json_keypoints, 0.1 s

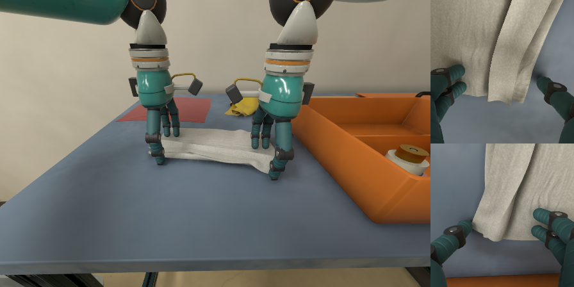R 446 -100 17, 1 0 -100, 100 2 1, 73, tips 0 -46 146, 12 45 147, -12 44 147. L 492 106 17, 0 0 -100, -100 -2 0, 87, tips 0 52 146, 12 -53 147, -12 -53 147. Base. Head 0 32. Camera 197 0 199, 85 0 -53, 0 -100 0
{"right": {"points": [445.1, -99.9, 136.9, 399.4, -100.8, 16.6, 492.4, -99.2, 17.2], "thumb": [0.0, -45.5, 145.6], "index": [11.5, 45.1, 146.9], "middle": [-11.5, 44.2, 146.5]}, "left": {"points": [491.8, 105.4, 136.8, 438.3, 104.6, 16.8, 545.5, 107.0, 16.8], "thumb": [0.0, 51.7, 145.6], "index": [11.5, -52.6, 146.7], "middle": [-11.5, -52.8, 146.6]}, "base": [0.0, 0.0, 0.000], "head": [-0.001, 0.560]}

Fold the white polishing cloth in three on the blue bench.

{"right": {"points": [445.9, -100.1, 134.5, 399.2, -101.1, 14.5, 492.4, -99.7, 14.4], "thumb": [0.0, -46.1, 145.8], "index": [11.5, 45.5, 147.3], "middle": [-11.5, 43.9, 147.1]}, "left": {"points": [493.1, 105.4, 134.9, 439.8, 104.7, 15.1, 545.4, 107.1, 14.7], "thumb": [0.0, 51.9, 145.6], "index": [11.5, -51.1, 146.4], "middle": [-11.5, -49.9, 146.6]}, "head": [0.001, 0.560]}
